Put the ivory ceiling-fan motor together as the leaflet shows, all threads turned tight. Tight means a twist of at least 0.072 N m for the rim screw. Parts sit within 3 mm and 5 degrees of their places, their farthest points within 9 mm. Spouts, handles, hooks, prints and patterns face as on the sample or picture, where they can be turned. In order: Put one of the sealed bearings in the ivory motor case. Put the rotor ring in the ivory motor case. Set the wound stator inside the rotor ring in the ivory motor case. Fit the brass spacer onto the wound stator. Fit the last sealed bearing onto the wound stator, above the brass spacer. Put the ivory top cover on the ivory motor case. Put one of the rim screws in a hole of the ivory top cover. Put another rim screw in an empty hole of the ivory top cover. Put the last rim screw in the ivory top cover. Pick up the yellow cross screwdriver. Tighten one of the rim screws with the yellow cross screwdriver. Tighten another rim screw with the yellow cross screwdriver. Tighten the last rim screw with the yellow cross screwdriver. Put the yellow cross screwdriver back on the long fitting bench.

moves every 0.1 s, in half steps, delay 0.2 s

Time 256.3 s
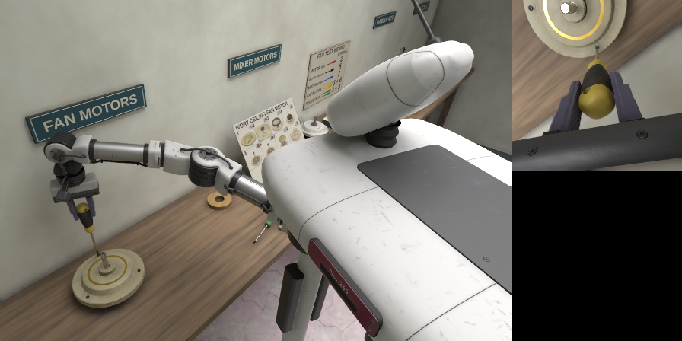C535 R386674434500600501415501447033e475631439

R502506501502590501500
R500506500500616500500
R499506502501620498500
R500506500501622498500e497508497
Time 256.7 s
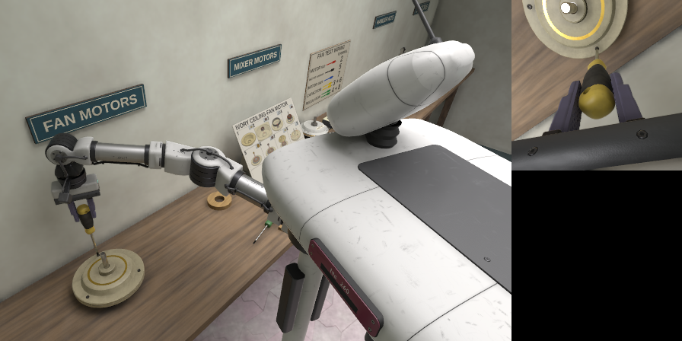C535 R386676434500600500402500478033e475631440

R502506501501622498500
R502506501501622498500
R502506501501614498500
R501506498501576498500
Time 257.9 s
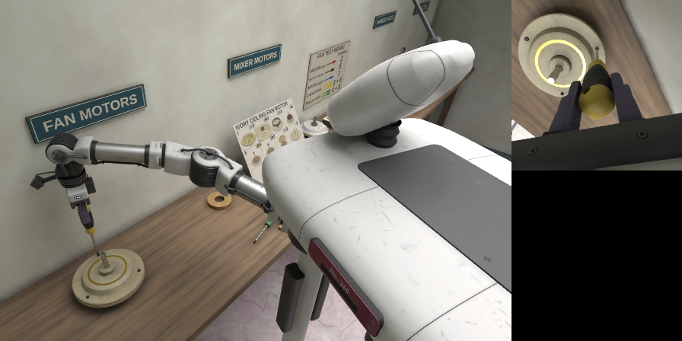C535 R386676434500600500450500586033e475631439

R501494498500396500500
R498498499499382502500
R499498502499380502500
R501498503498380499500
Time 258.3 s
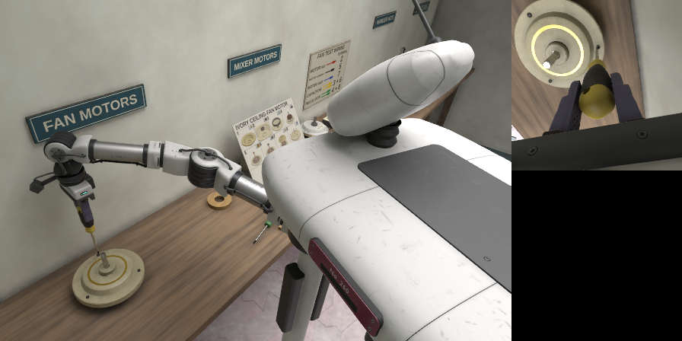C535 R386674434501600500414501552033e475631439

R500498500498380499500
R501500498498380499500
R501504498500406500500
R500512500500450500500
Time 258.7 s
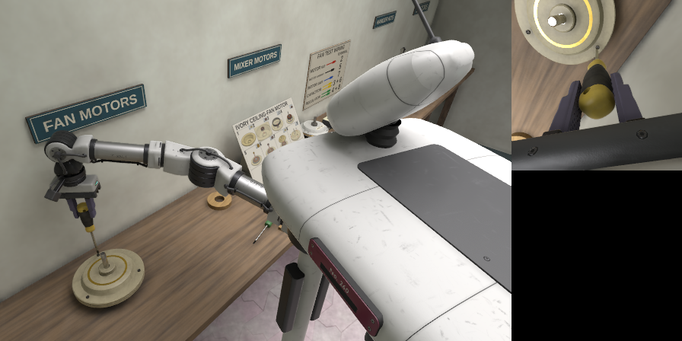C535 R386674434501600500404501472033e475631439

R500514500500510500500
R500510500500566500500
R500506500500604500500
R500506500501620498500
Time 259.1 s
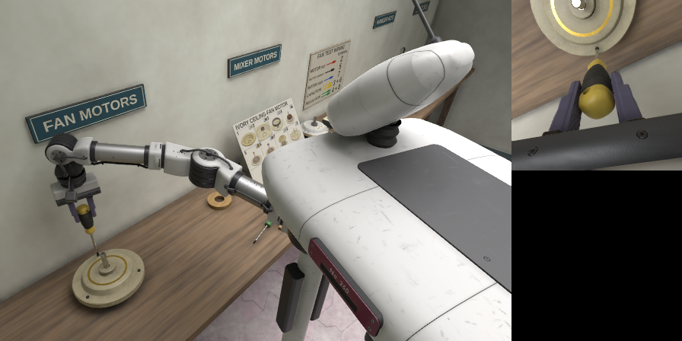C535 R386676434500600500413500451033e475632440

R500506500501622498500
R502506501501622498500
R502506501501622498500
R502506501501622498500
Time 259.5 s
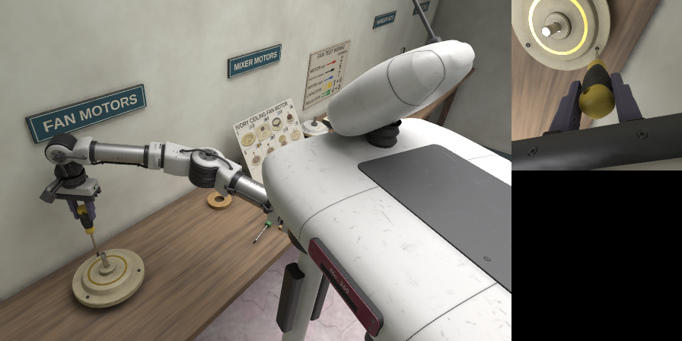C535 R386676434500600500404500529033e475631439

R502502501501592498500
R502494501501538498500
R502490501501476498500
R503490499501426498500
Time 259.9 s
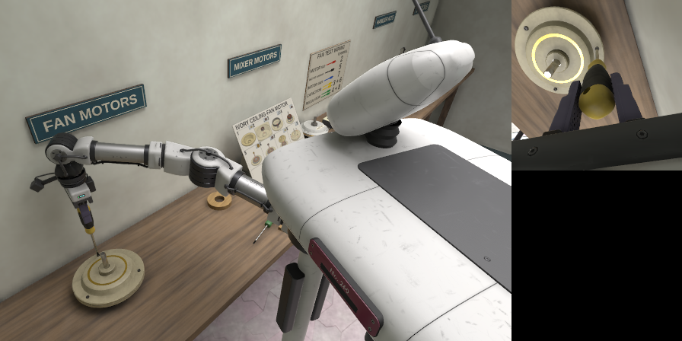C535 R386676434500600499445501584033e475631439

R501494498498398499500
R500498500498390499500
R499500502498388499500
R500500500500388500500
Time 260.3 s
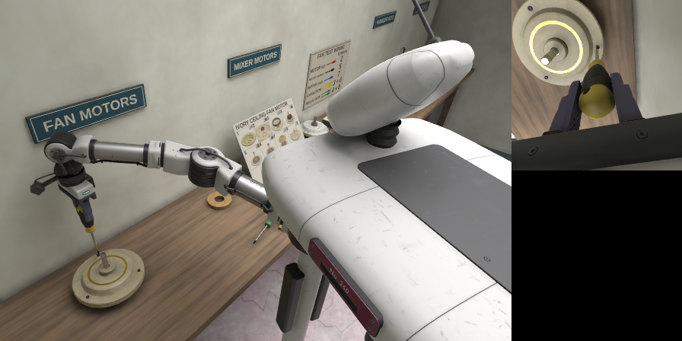C535 R386674434501600500411501546033e475631439

R500498500499388502500
R500498500499388502500
R500504500498410499500
R500512500501452498500
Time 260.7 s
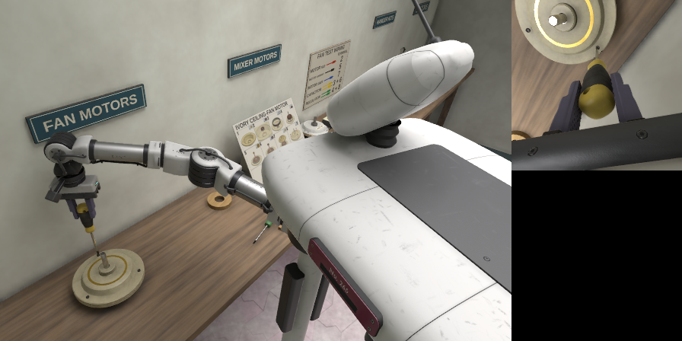C535 R386674434500600500405500470033e475631440

R501514498500510500500
R502508501500568500500
R500506500500604500500
R500506500501620498500
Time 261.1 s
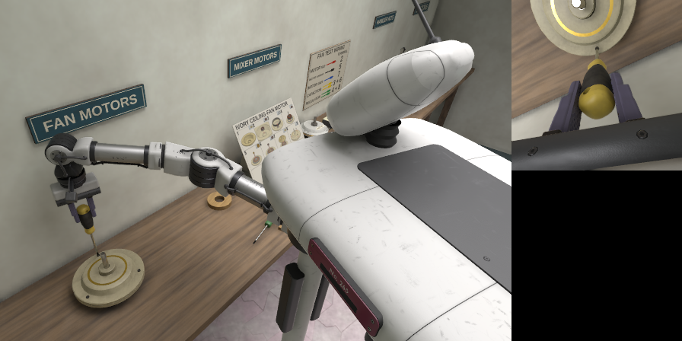C535 R386676434500600500413500451033e475632440

R500506500501622498500
R502506501501622498500
R502506501501622498500
R502506501501622498500
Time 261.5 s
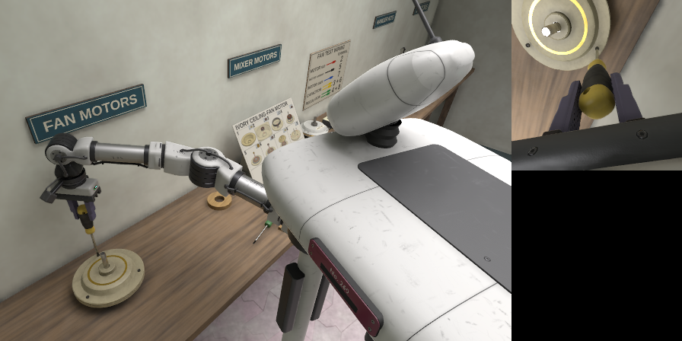C535 R386676434500600500404500529033e475631439

R502502501501592498500
R502494501501536498500
R500490500501476498500
R502490501499426497500
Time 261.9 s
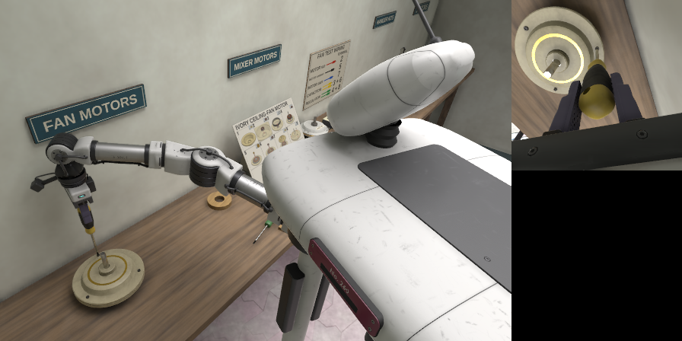C535 R386676434500600499445500584033e475631440

R501494498498400499500
R500498500500390500500
R500500500500388500500
R500500500500386500500
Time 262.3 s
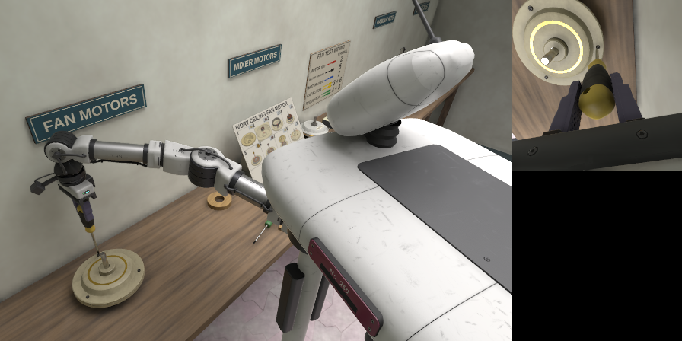C535 R386674434501600500411501546033e475630439

R500498500498388499500
R500498500498388499500
R500504500498410499500
R500512500500452500500
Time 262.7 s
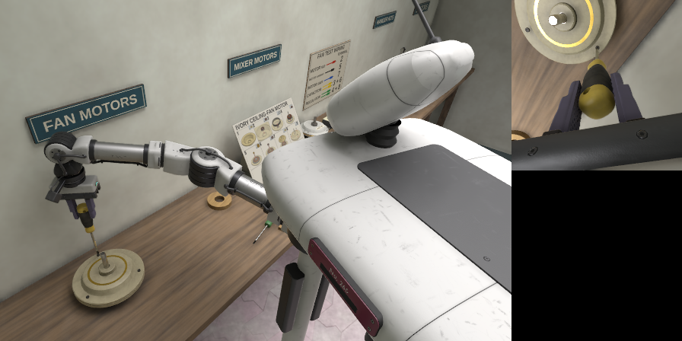C535 R386674434501600500405501470033e475631439

R500514500500510500500
R502508501500568500500
R502506501500606500500
R500506500501620498500
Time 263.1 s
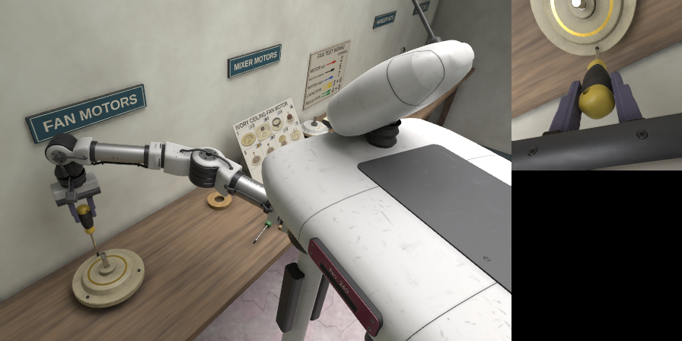C535 R386676434500600500413500451033e475631440

R500508500501622498500
R501508498501622498500
R502508501501622498500
R502508501501622498500
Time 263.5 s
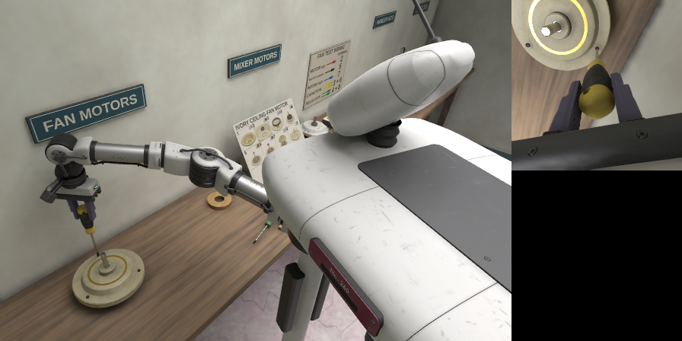C535 R386676434500600500404500529033e475631439

R502502501501592498500
R502494501501536498500
R500490500499474497500
R502490501499426497500
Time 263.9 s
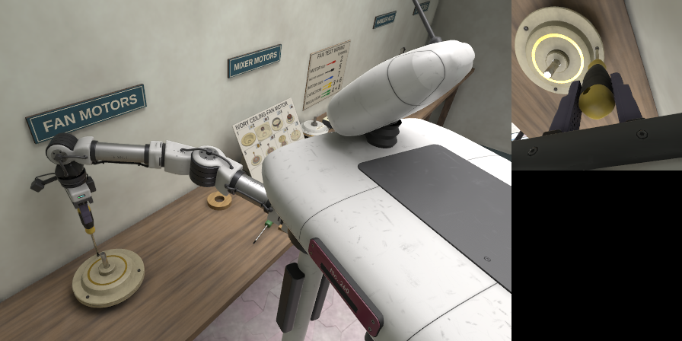C535 R386676434500600500445500584033e475631440

R501494498500400500500
R500498500500390500500
R500500500500388500500
R500500500498388499500
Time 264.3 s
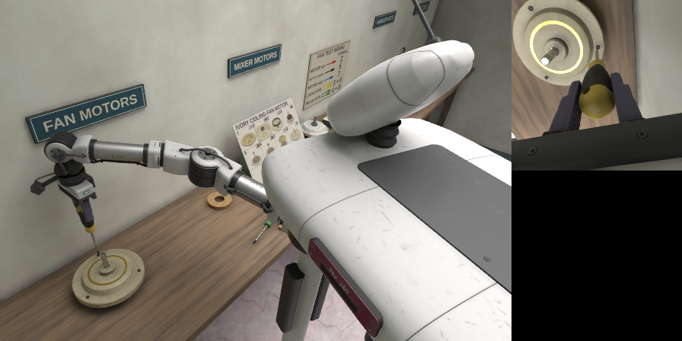C535 R386674434501600500411501546033e475630439

R500498500497388501500
R500498500498386499500
R500504500500410500500
R500512500500452500500
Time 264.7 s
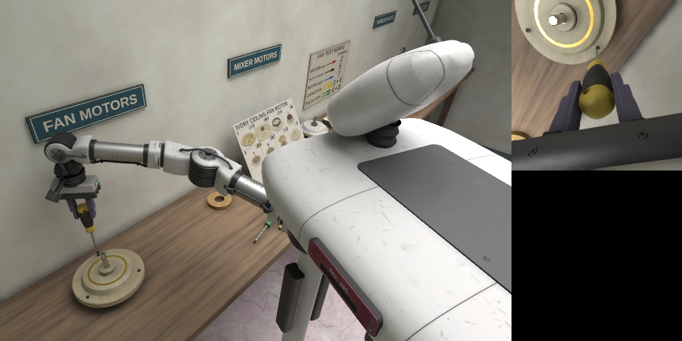C535 R386674434500600500405500470033e475631439

R500514500500510500500
R502508501500568500500
R500508500501606498500
R500508500501620498500
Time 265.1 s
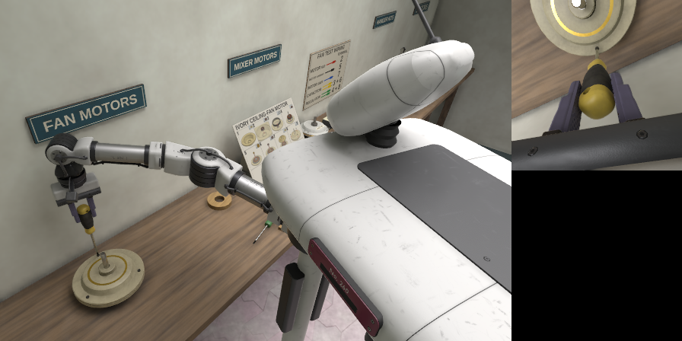C535 R386676434500600500413500451033e475631440

R500508500501622498500
R502508501501622498500
R502508501501622498500e500508500
R503508499501622498500e499510502
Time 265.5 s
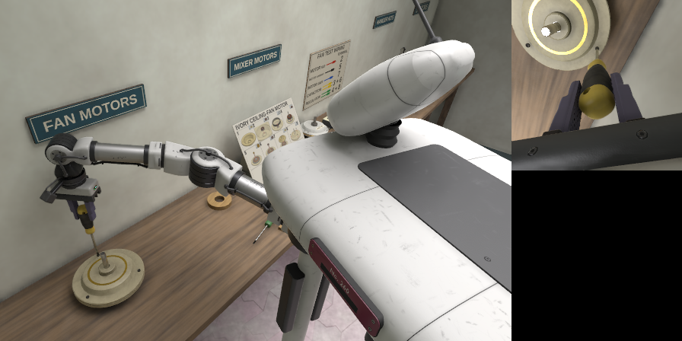C535 R386676434500600500404500529033e475631439

R503508499501596498500
R502508501501552498500
hold
R500508500499504497500
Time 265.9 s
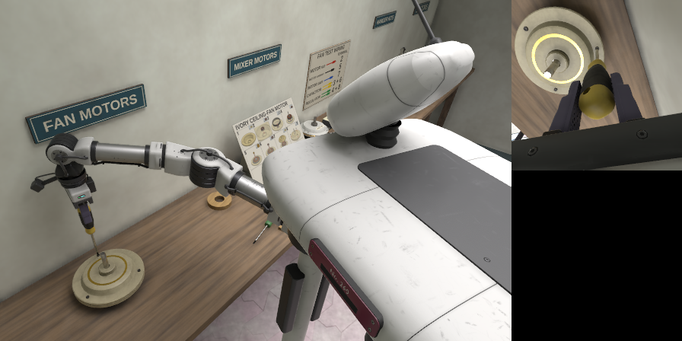C535 R386676434500600500447500585033e475632440

hold
hold
R503498499
R503488499501494498500
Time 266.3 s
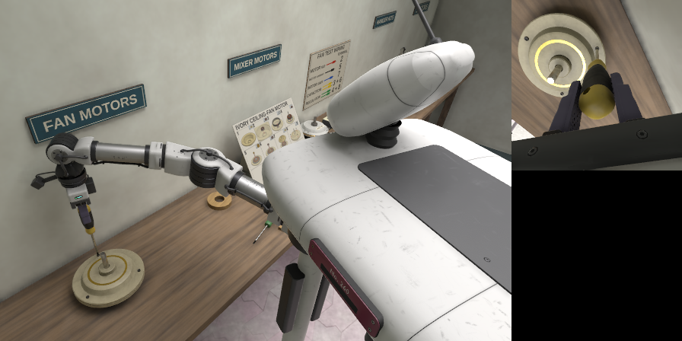C535 R386676434500600499450501586033e475632440

R502486501499456497500
R502490501499412497500
R500498500500386500500
R498500499500380500500
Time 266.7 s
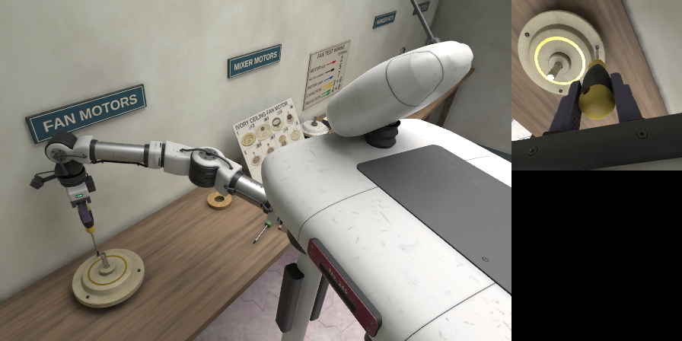C535 R386674434501600499434501575033e474631439

R500500500498380499500
R501498498498380499500
R500498500497380501500
R500500500497388501500
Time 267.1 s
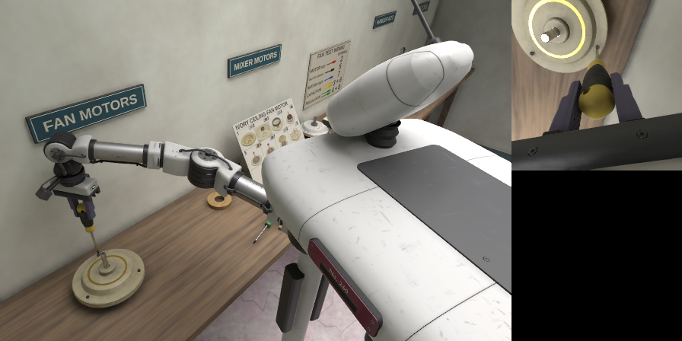C535 R386674434501600500400501502033e474631439

R500508500500426500500
R500516500500476500500
R500512500500540500500
R502506501500590500500
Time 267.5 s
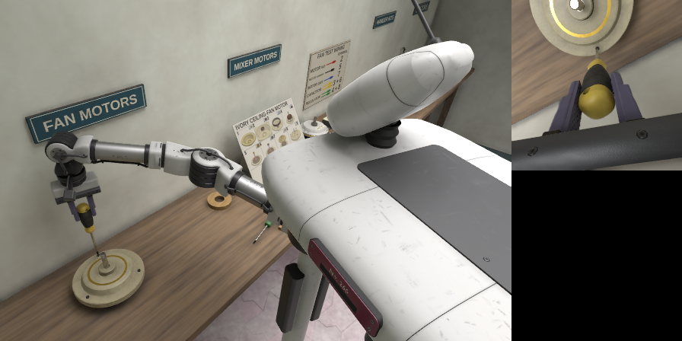C535 R386675434500600500418501443033e475632440

R500504500501616498500
R500504500501620498500
R500504500501620498500
R502504501501622498500
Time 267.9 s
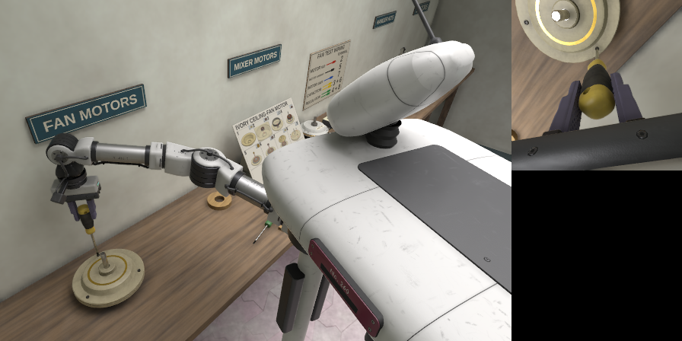C535 R386676434500600500400500499033e475632439

R502504501501622498500
R503504499501612498500
R503496499
R502488501501506498500
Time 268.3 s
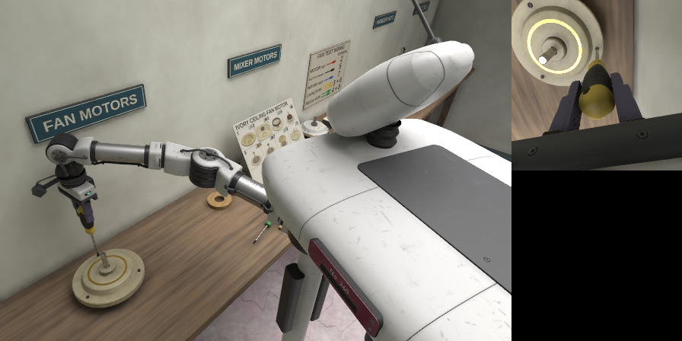C535 R386676434500600499431500572033e475631440

R502488501499448497500
R503492499499410497500
R500498500498392499500
R500500500500388500500
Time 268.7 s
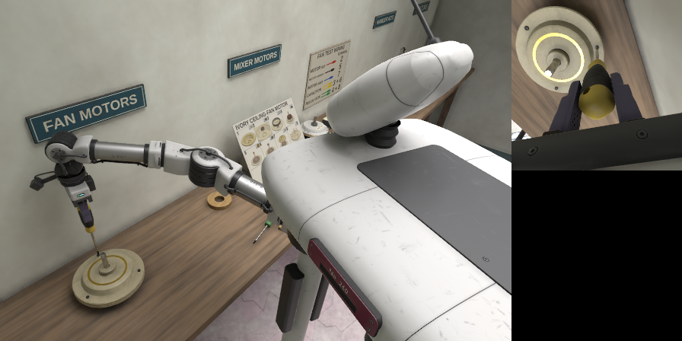C535 R386674434501600499427501569033e475631439

R499500502499388502500
R500498500499388502500
R500498500498388499500
R500500500498394499500
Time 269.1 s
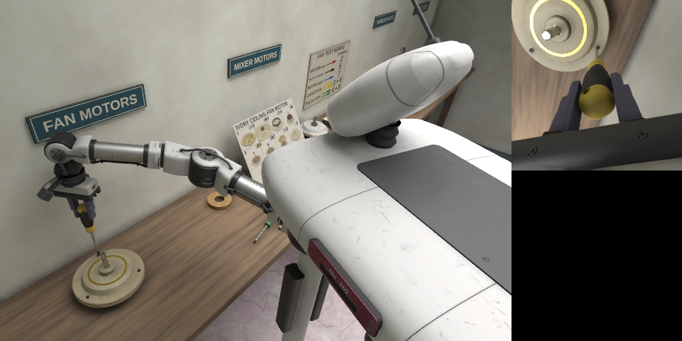C535 R386674434501600500400501498033e475631439

R500508500500430500500
R500514500500478500500
R500512500500542500500
R500506500501590498500
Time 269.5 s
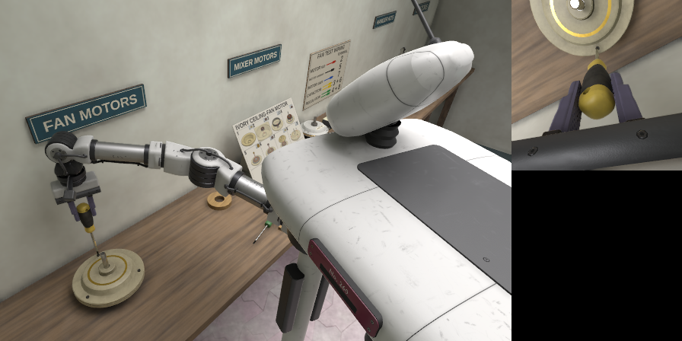C535 R386675434500600500418500443033e475632440

R500504500503614499500
R501506498503620499500
R502506501501622498500
R502506501501622498500
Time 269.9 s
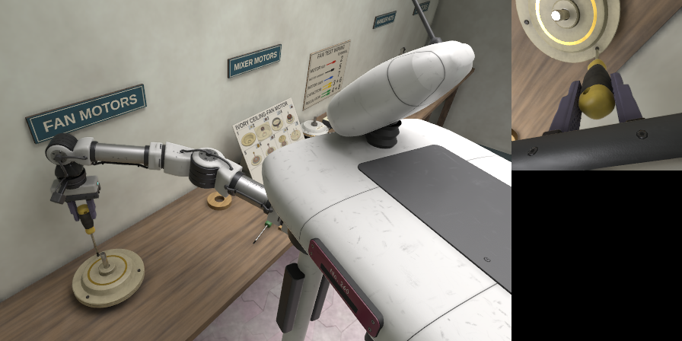C535 R386676434501600500400501498033e475632439

R502506501501622498500
R502504501501612498500
R502496501
R502490501501508498500
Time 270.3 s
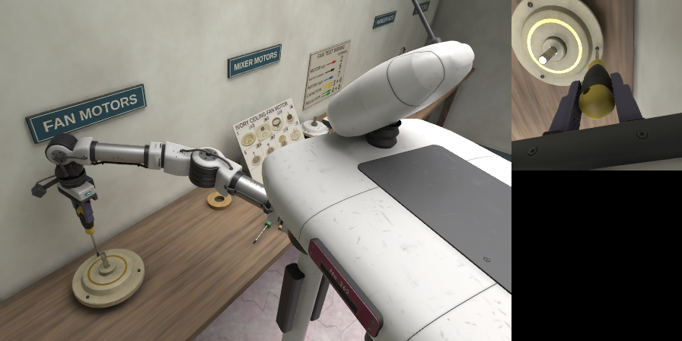C535 R386676434500600500431500572033e475631440

R503488499501448498500
R503492499501410498500
R500496500498392499500
R499500502498388499500
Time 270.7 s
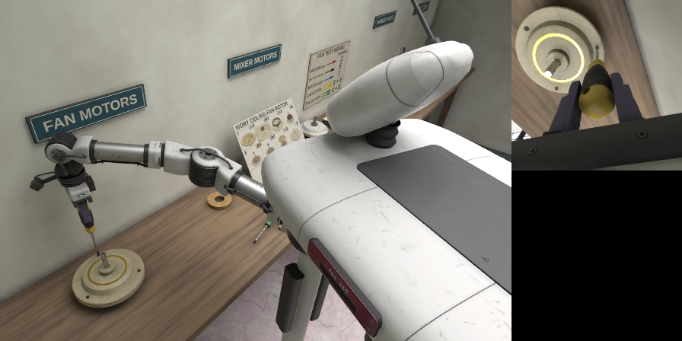C535 R386675434501600500427501569033e475631439

R500500500498388499500
R500500500499388502500
R500498500497388501500
R499500502498394499500
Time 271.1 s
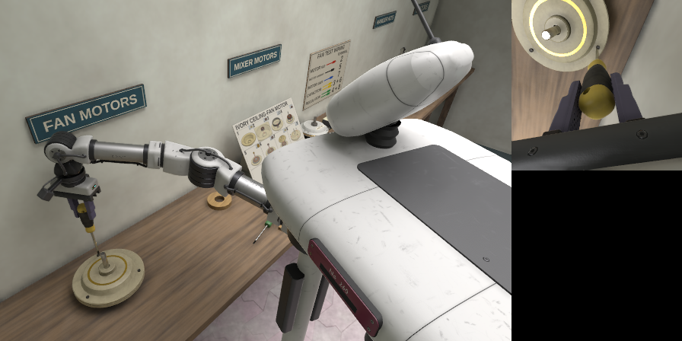C535 R386675434501600500400501499033e475631439

R500508500500430500500
R501514498500478500500
R502512501500542500500
R500506500500590500500
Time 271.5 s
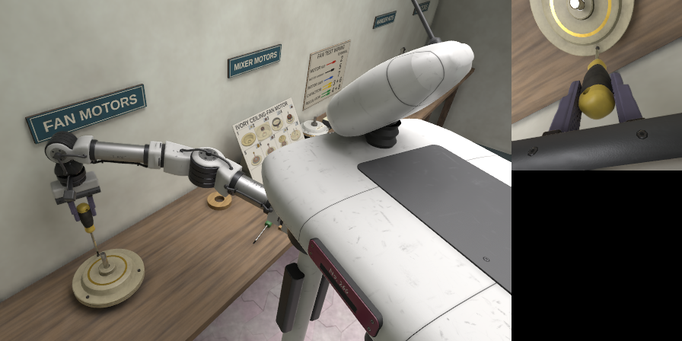C535 R386676434500600500418500443033e475632440

R500506500501614498500
R500506500501620498500
R500506500501622498500
R502506501501622498500
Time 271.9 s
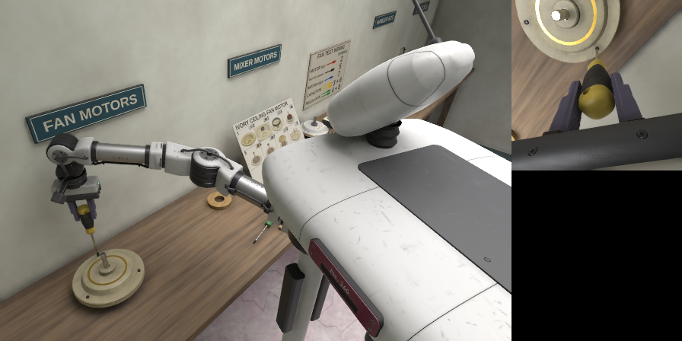C535 R386676434500600500400500498033e475631440

R502506501501622498500
R503504499501612498500
R503496499
R503490499501508498500
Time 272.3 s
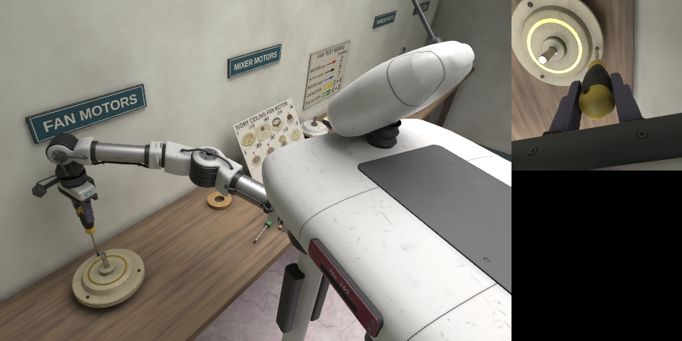C535 R386676434500600499431500572033e475631440

R502488501501448498500
R500492500499410497500
R500496500498392499500
R500500500498388499500
